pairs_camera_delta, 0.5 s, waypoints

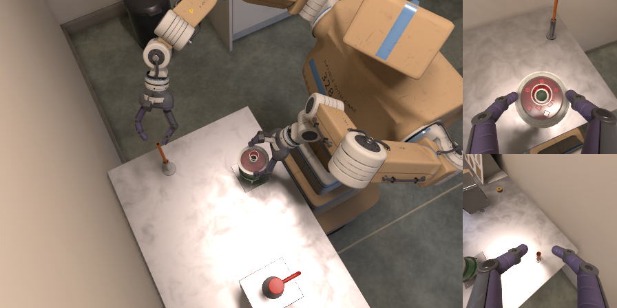R -211 -46 1095, -12 87 49, -98 -19 8, 39, tips 0 -28 146, 0 28 147. L 71 15 1199, -56 38 73, -15 -92 36, 79, tips 0 51 146, 0 -44 147. Base. Camera 2038, 0 -37 -93

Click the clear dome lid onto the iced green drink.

R: position x=+1 y=+7 z=+19 grip=-11 thumb thumb_x=+0 thumb_y=+6 thumb_z=+0 index index_x=+0 index_y=-5 index_z=+0 | L: position x=+1 y=+1 z=-1 rotation rx=+0.1 ry=+0.0 rz=+0.0 grip=-15 thumb thumb_x=+0 thumb_y=-2 thumb_z=+0 index index_x=+0 index_y=+3 index_z=+0 | base forward=+0 left=+0 turn_left=+0.0
